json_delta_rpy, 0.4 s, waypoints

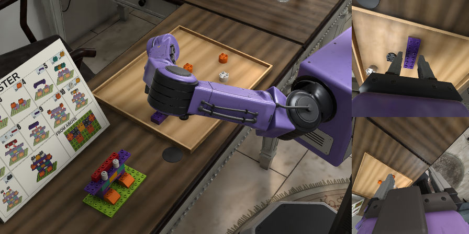R 594 -303 301, 0 0 -100, -52 -85 0, 94. L 486 267 49, 0 0 -100, 98 20 0, 41. Camera -311 977 1069, 51 -49 -71, -69 -73 0

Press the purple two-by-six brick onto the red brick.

{"right": {"rotation": {"roll": 0.0, "pitch": 0.1, "yaw": -0.1}}, "left": {"position": {"x": 1.7, "y": 0.0, "z": -13.8}}}
